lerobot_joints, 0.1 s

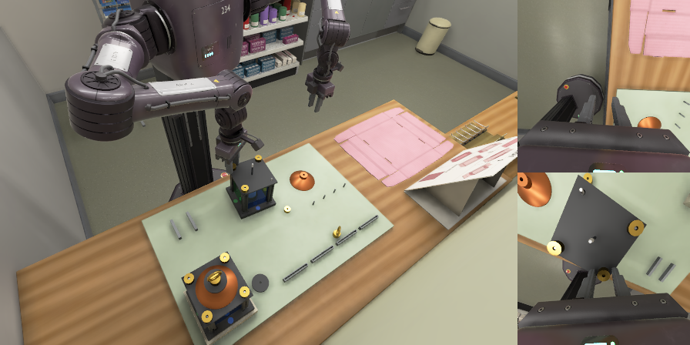R joints 100 44 -114 132 -73 -6 162, 328 -149 161, 0 0 -100, 23 -97 0, 30. L joints 115 71 -131 126 -72 -3 -148, 356 297 161, 0 0 -100, 94 -34 0, 29. Torso joints 819. Base. Camera 712 -543 818, -36 51 -78, 77 64 6
{"right_j1.pos": 100.0, "right_j2.pos": 44.0, "right_j3.pos": -113.5, "right_j4.pos": 131.8, "right_j5.pos": -72.8, "right_j6.pos": -5.8, "right_j7.pos": 162.4, "right_grip.pos": 27, "left_j1.pos": 115.3, "left_j2.pos": 70.8, "left_j3.pos": -130.7, "left_j4.pos": 126.4, "left_j5.pos": -71.7, "left_j6.pos": -3.4, "left_j7.pos": -147.6, "left_grip.pos": 27, "t1.pos": 818.8, "forward.pos": 0.0, "left.pos": 0.0, "turn_left.pos": 0.0}

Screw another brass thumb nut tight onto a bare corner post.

{"right_j1.pos": 100.5, "right_j2.pos": 43.9, "right_j3.pos": -114.0, "right_j4.pos": 131.8, "right_j5.pos": -72.4, "right_j6.pos": -5.5, "right_j7.pos": 144.7, "right_grip.pos": 33, "left_j1.pos": 115.3, "left_j2.pos": 70.8, "left_j3.pos": -130.7, "left_j4.pos": 126.5, "left_j5.pos": -71.8, "left_j6.pos": -3.4, "left_j7.pos": -147.6, "left_grip.pos": 27, "t1.pos": 818.9, "forward.pos": 0.0, "left.pos": 0.0, "turn_left.pos": 0.0}
